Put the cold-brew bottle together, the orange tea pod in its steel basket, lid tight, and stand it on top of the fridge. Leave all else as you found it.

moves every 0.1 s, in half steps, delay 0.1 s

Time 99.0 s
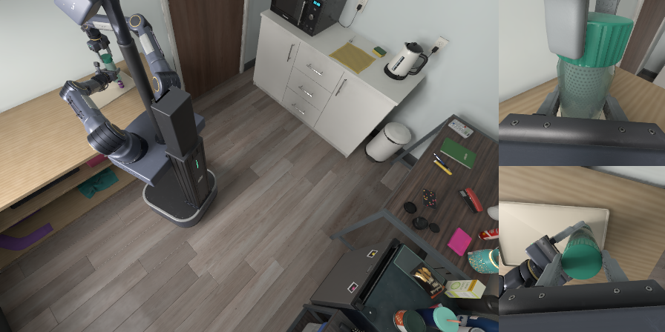C561 R300756566500600500555500584060e376688548 L300778572504528596600500495058e313716453

R501498495499612498500
R500498496499608498500
R501498495500608500500
R502498496498606501500
R502498496498600501500
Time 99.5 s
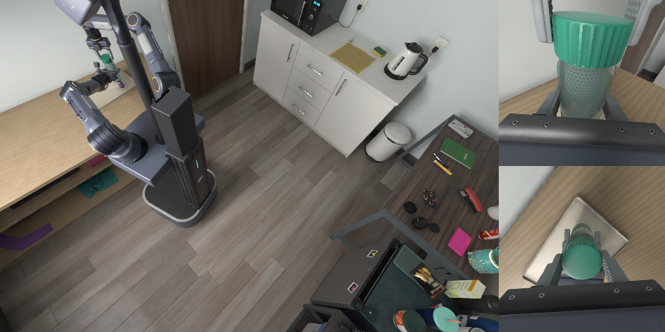C561 R300756566500600501600500502060e375685546 L300778572505528596600500495058e313717453

R501496497498590501500
R500496496500576500500
R500496496500562500500
R501496497500558500500
R500496500501550502500
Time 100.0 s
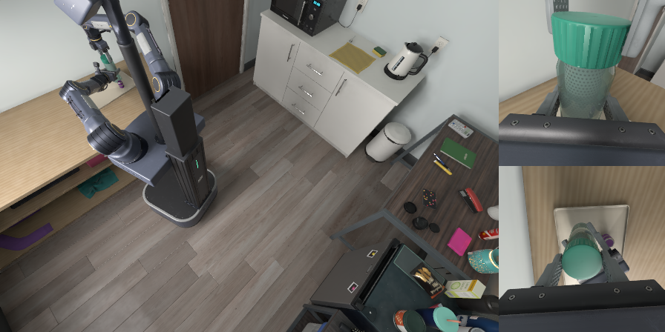C561 R300756565501600500580500440060e374683545 L300778572507528596600499493059e313716453

R500498500501536502500
hold
hold
hold
hold
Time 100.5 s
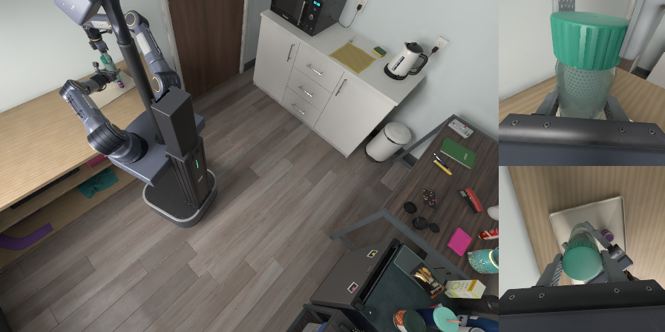C561 R300756565501600499571499429059e374682545 L301778571510529595600498490060e313716453

hold
hold
hold
hold
hold
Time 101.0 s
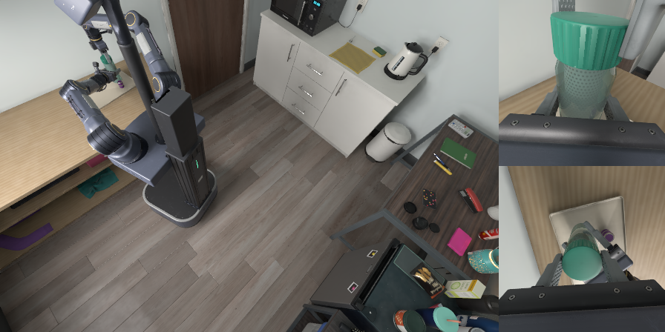C561 R300756565501600499571499429059e374682545 L301778571510529595600498490061e313716453

hold
hold
hold
hold
hold
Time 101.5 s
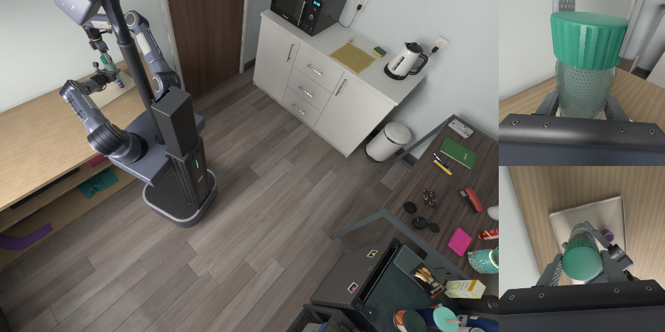C561 R300756565501600499571499429059e374682545 L301778571510529595600498490061e313716453

hold
hold
hold
hold
hold
